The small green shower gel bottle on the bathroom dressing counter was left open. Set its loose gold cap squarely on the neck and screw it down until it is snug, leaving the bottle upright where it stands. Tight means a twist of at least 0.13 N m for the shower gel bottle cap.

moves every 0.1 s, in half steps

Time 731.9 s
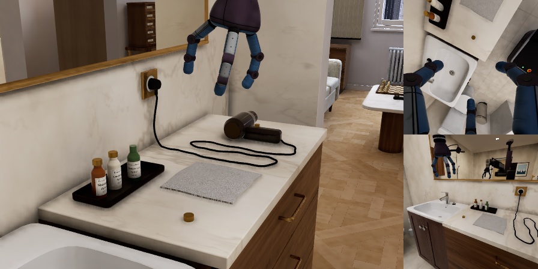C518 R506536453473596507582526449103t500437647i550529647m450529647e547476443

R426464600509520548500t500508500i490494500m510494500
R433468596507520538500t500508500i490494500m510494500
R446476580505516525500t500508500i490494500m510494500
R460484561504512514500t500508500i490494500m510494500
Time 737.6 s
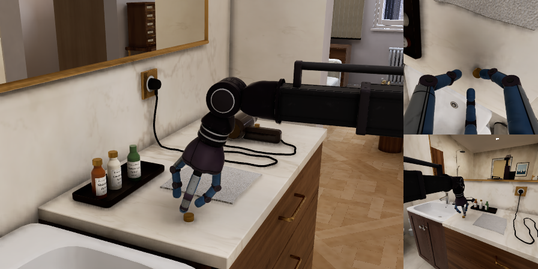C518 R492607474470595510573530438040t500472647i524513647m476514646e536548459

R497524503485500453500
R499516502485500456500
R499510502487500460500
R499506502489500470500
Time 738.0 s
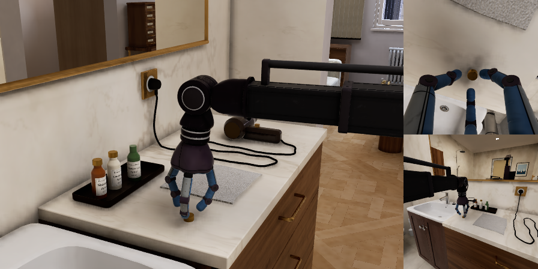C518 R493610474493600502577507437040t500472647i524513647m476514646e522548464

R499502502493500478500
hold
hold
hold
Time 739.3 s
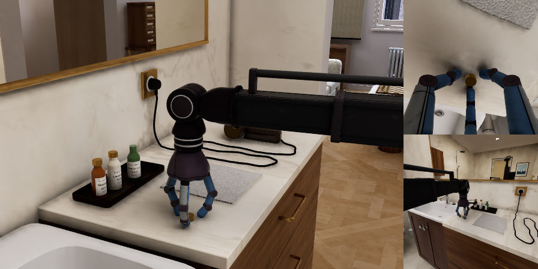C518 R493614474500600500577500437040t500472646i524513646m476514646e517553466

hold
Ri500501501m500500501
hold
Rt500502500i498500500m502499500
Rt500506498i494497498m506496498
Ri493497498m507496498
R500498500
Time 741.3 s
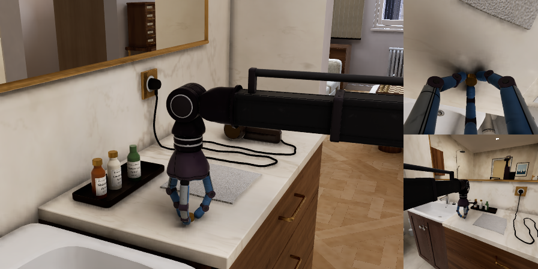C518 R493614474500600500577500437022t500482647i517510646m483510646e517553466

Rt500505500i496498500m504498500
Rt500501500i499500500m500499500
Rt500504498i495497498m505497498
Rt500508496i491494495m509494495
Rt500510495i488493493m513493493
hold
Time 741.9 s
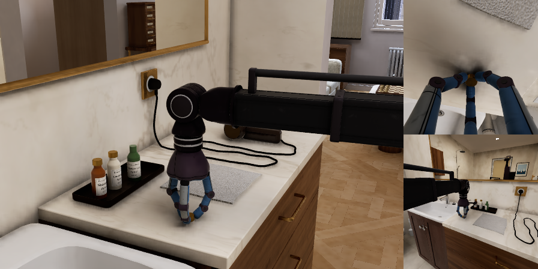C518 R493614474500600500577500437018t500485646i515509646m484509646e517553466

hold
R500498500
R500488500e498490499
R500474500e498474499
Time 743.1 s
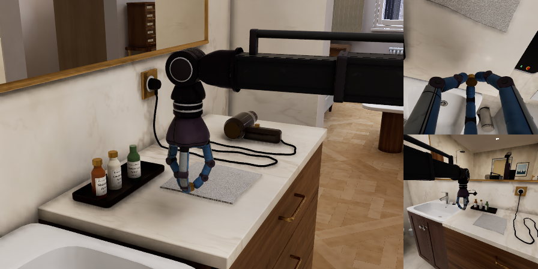C518 R493595474500600500577500437018t500485646i516509646m484509646e517535466

R500430500e498438499
R500444500e498444499
hold
R500482500
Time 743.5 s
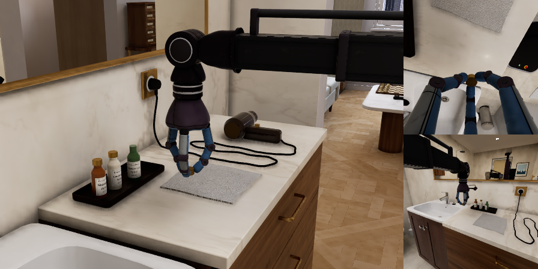C518 R493587474500600500577500437018t500485646i516509646m484509646e517526466

hold
hold
hold
R493500508503502508500
R483498520506504518500
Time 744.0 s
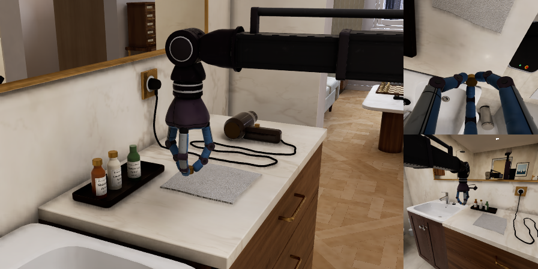C518 R492587475498600501577502436018t500485646i516509646m484509646e517525466

R463492542512508535500m512495494
R447482565516510551500
R428470589522514564500
R417460608522516564500i489497495m511493494
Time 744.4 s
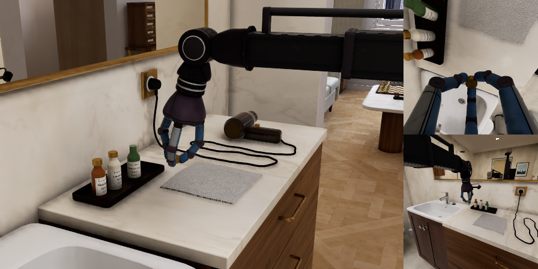C518 R484584485473596511570527433017t500485646i515507645m485511646e523525469

R407472623514518539500
R402494632501518508500m511491494
R399518638488518477500
R402530640480518459500
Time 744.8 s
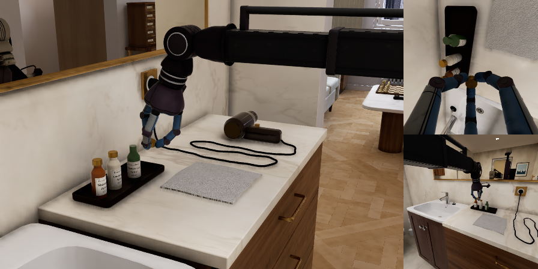C518 R469583506470594514561531427017t500485646i515509645m484509646e514525484

R412528635477516451500
R425520623477516451500
R443512596480512459500
R460504568484508470500
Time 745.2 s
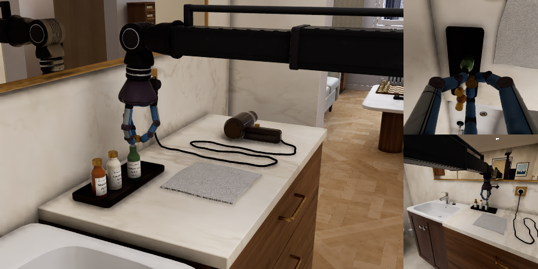C518 R458587525494600503560506420017t500485646i515509645m484509646e486525509

R479500537492504482500
hold
hold
hold
hold
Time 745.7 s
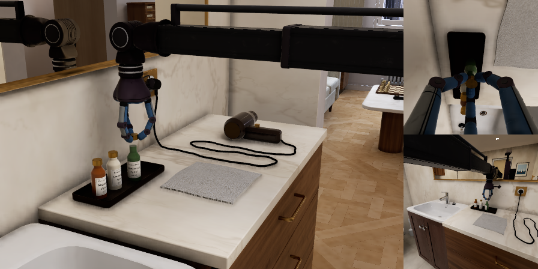C518 R457587528500600500559500419017t500485646i515509645m484509646e479525516

R497500500i490496496m513494493
R496500499
hold
R496500499
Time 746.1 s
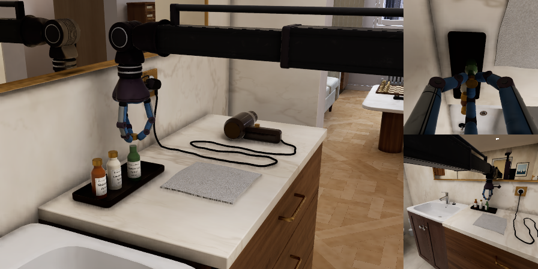C518 R456587528500600500559500419017t500485646i515509646m485510646e479525516

hold
hold
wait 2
R500510500e500510503
R500524500e500524503
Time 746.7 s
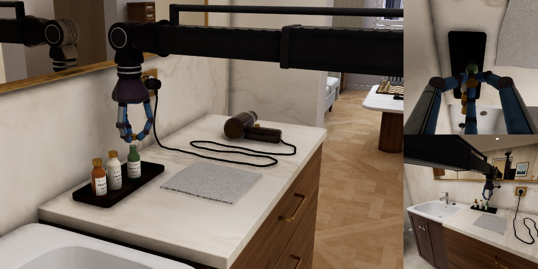C518 R456587528500600500559500419017t500485646i515509646m485510646e478526516

R500540500e500540503
R500544500e500544503
R501534498e500534503
hold
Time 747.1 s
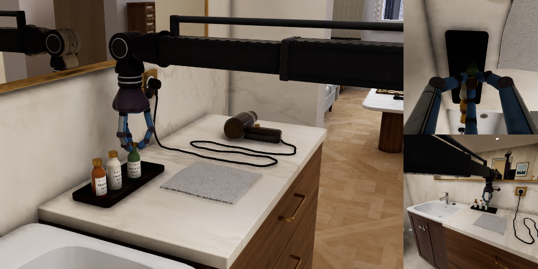C518 R456593528500600500559500419014t500487645i514509645m486509645e478532516

hold
Ri491494495m509494496
hold
hold
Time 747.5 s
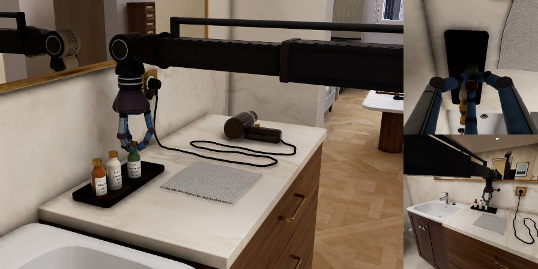C518 R456594528500600500559500419014t500487645i514508645m487509644e478532516

Rt500505498i493497497m506496498
Rt500501499i498499499m502499499
Rt500499500i500501500m500501500
Rt500499500i501501500m499501500
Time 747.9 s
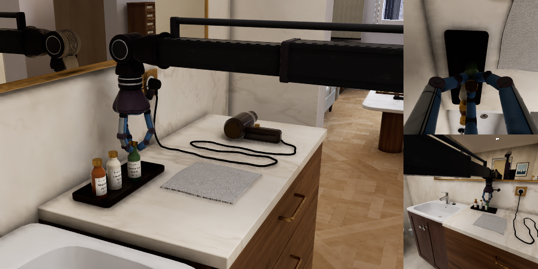C518 R456594528500600500559500419016t500485645i515508645m486510645e478532516

Rt500498500i502501500m499501500
Ri502501500m498500500
hold
Ri499500500
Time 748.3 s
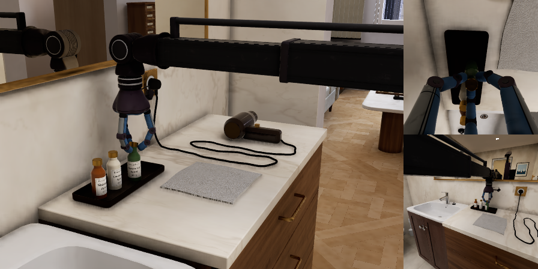C518 R456594528500600500559500419020t500484645i517509645m484510645e478532516

Rt500497500i500500501
Rt500496501i501501501m499500501
hold
hold
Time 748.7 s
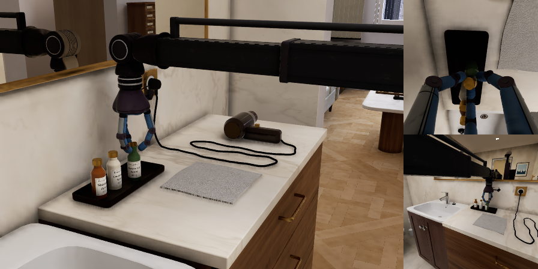C518 R456594528500600500559500419024t500480646i517510646m483510646e478532516

Rt500498500i501501500m499501501
hold
R500498500t500499500
R500494500i501500500
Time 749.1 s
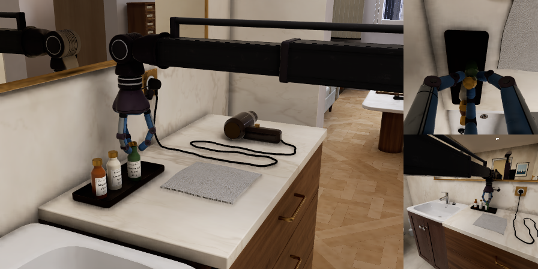C518 R456594528500600500559500419026t500479646i518511646m482511646e478532516

R500492500
R500492500
hold
hold
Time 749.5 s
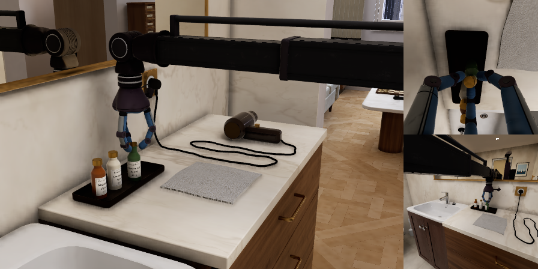C518 R456593528500600500559500419026t500479646i519511646m482511646e478531516

hold
R501500496
R502500491
hold
hold
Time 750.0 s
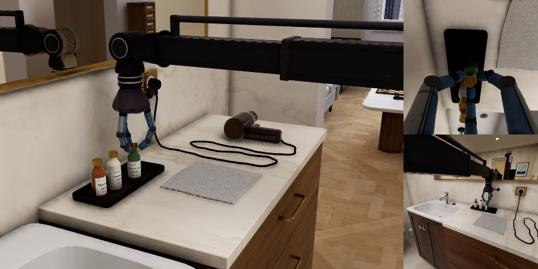C518 R456593527500600500559500419026t500479646i519511646m482511646e479531515

hold
hold
R500498500
R500490500e500492503
R500486500e500486503
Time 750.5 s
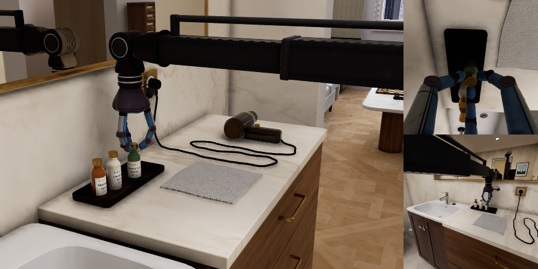C518 R456592527500600500559500419026t500479646i519511646m482511646e479531515

R500486500e500486503
hold
hold
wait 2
R500496500
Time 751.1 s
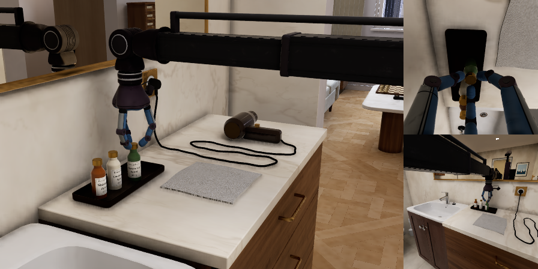C518 R456591527500600500559500419026t500479646i519511646m482511646e479529515

R500492500
hold
hold
hold
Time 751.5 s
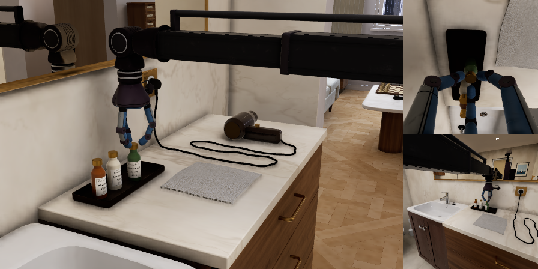C518 R456590527500600500559500419026t500479646i519511646m482511646e479528515

hold
Rt500502500i498499500m502499500
Rt500504500i496498500m504497500
Rt500504500
Rt500504500i496498500m504497500
Rt500504500i496498500m504498500
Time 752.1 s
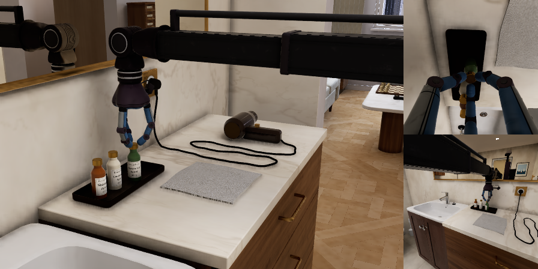C518 R456590527500600500559500419018t500483646i515509646m486508647e479528515

Rt500499500i500500501m502499500
Rt500504498i494497497m506497497
Rt500505497i493496496m507496496
Rt500506498i493496496m507496496
hold
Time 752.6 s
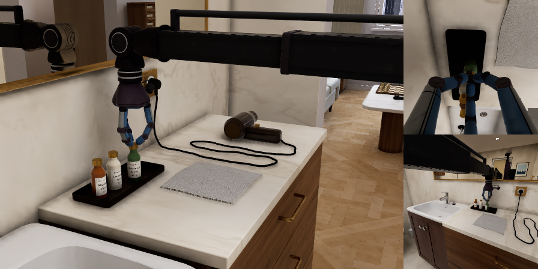C518 R457590527500600500559500419010t500486645i512507645m489506645e479528515

R500500500
Rt500503499i494497498m506497498
Rt500503499i493496497m507496497
Rt500504498i492496496m508496496
Rt500505497i491495495m509496495
Rt500506497i490495494m510495494
Rt500507497i489494494m511494494
Rt500508496i488494493m512494493
Rt500509496i487493493m513493493
R499500502498506499500
R499500502498534499500
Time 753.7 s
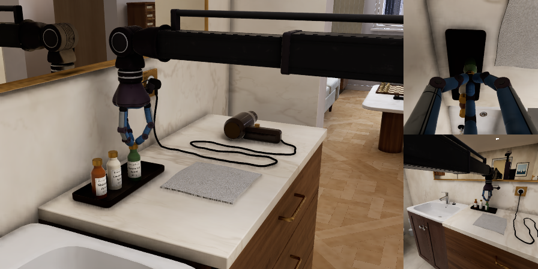C518 R457590527500600500559500419009t500487645i511506645m489505645e479528515

R499500502500566500500i486493492m514493492
R499502502500592500500
R500502500500606500500
R500502500500610500500
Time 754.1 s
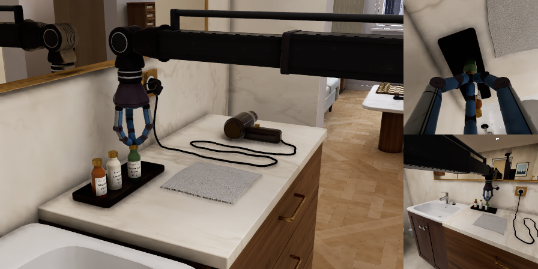C518 R457590527500600500523500403009t500487645i512506645m490505645e478528515

R502500501500612500500
R502500501500612500500
R502500501500614500500
R500500500500614500500
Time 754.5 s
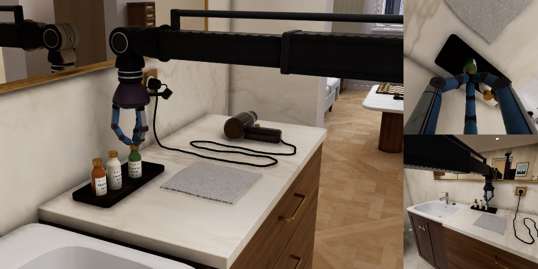C518 R457590527500600500464500407008t500487645i512506645m490505645e479528515

R500500500500612500500
R500500500500612500500
R500500500500606500500
R500500500500578500500
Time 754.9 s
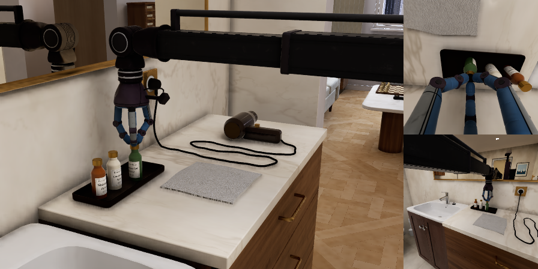C518 R457590527500600500417500444008t500487645i512506645m490505645e479528515

hold
hold
hold
hold
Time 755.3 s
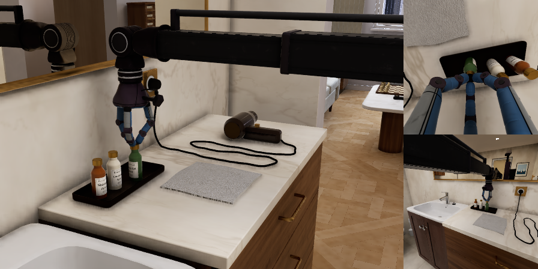C518 R457590527500600500408500461008t500487645i512506645m490505645e479528515

hold
Ri487493492m513493492
Rt500505497i491496495m508496495
Rt500497500i501501499m498502499
Rt500491501i507505501m492506501
Rt500490502i509506502m490507502
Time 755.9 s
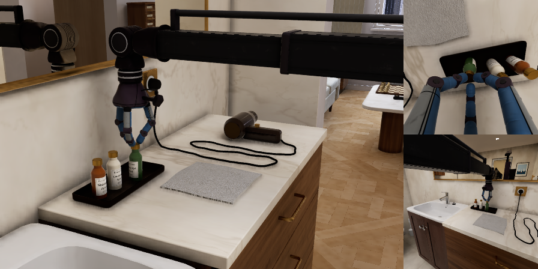C518 R457590527500600500408500461017t500483645i515508645m486508645e479528515

Rt500490502i507505502m492505502
Rt500493502
Rt500494501m499500500
Rt500495502
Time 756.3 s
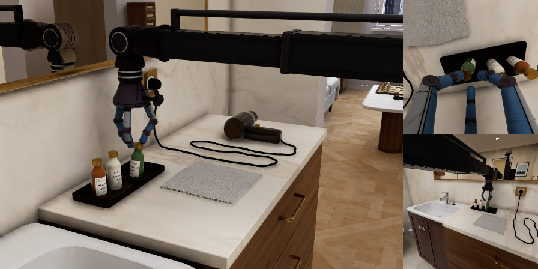C518 R457590527500600501408501461030t500476646i519511647m480511647e479528515

hold
R498502499499494502500t500498502
R500502500499458502500
R500502500499414502500t500499501
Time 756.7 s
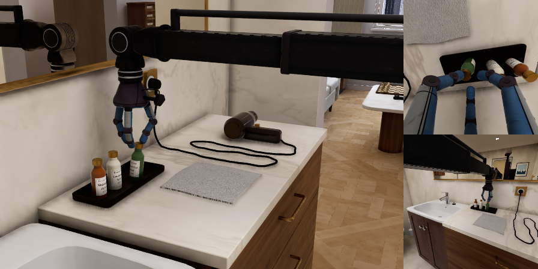C518 R457590527500600500412500452029t500477646i519511647m480511646e479528515

R499502502499378502500
R499502502500360500500
R499500502500354500500
R500502500500352500500
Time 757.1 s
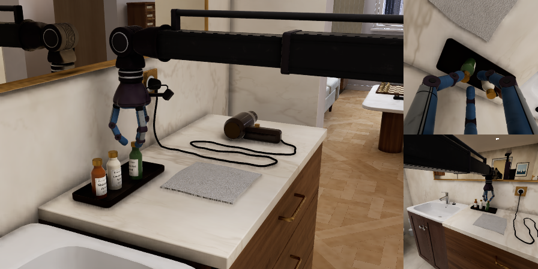C518 R457590527500600501466501406029t500477646i519511647m480511646e479528515

R500502500499352502500
R500502500497352500500
R500502500497352500500t500497502
R498502499498358499500
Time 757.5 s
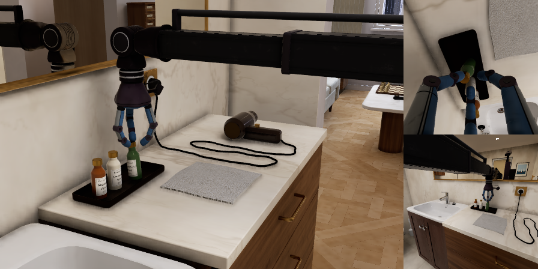C518 R457590527500600500543500410028t500478646i519511647m480511646e479528515

R498502499498396499500
R498502499498438499500
hold
Rt500495503
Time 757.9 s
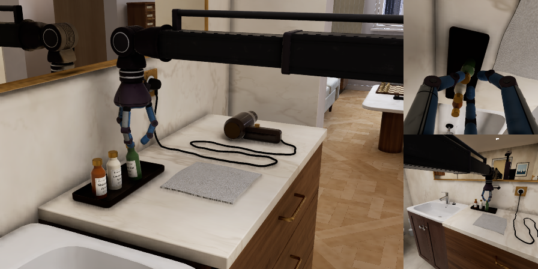C518 R457590527500600501572501430028t500479646i519511647m480511646e479528515

hold
hold
R501502498t500494503
R505502497t500493503
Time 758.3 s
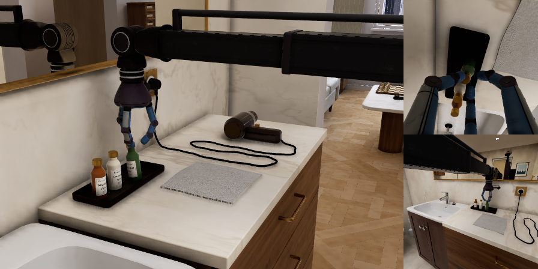C518 R458590527500600501572501431028t500479646i519511647m480511646e479528515

R511502496
R514502496
R511502496t500492503
R507502498
